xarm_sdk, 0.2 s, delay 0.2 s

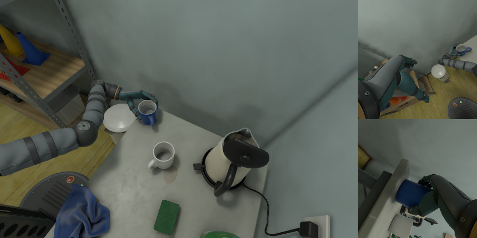R 540 -355 55, -32 -87 -38, 94 -34 -1, 70, tips 16 7 125, 20 91 125, 4 92 125, -13 92 121, -28 91 108. L 318 -64 502, 0 0 -100, -100 0 0, 96, tips 15 12 123, 21 -106 124, 4 -106 125, -13 -107 122, -28 -104 102. Camera 174 -644 707, 51 19 -84, 44 -89 7
right.set_servo_cartesian([540.3, -355.3, 55.4, -178.9, 67.9, 71.2])
right.set_gripper_position(619)
right.move_thumb(16.2, 7.0, 124.7)
right.move_index(20.3, 91.5, 125.4)
right.move_middle(3.5, 92.3, 125.1)
right.move_ring(-12.8, 92.1, 121.4)
right.move_little(-28.3, 90.8, 108.5)
left.set_servo_cartesian([317.6, -63.5, 501.5, 179.9, 0.1, -90.1])
left.set_gripper_position(850)
left.move_thumb(15.0, 12.0, 123.1)
left.move_index(21.1, -105.6, 124.2)
left.move_middle(4.0, -106.2, 125.3)
left.move_ring(-12.5, -106.9, 121.5)
left.move_little(-28.2, -104.4, 102.2)

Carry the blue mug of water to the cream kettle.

right.set_servo_cartesian([539.8, -355.2, 61.2, -179.2, 67.9, 70.9])
right.set_gripper_position(487)
right.move_thumb(18.5, 53.2, 113.4)
right.move_index(20.0, 65.3, 123.6)
right.move_middle(4.0, 76.5, 123.3)
right.move_ring(-11.6, 84.5, 121.4)
right.move_little(-27.3, 86.9, 109.4)
left.set_servo_cartesian([317.8, -63.7, 501.4, 180.0, 0.1, -90.1])
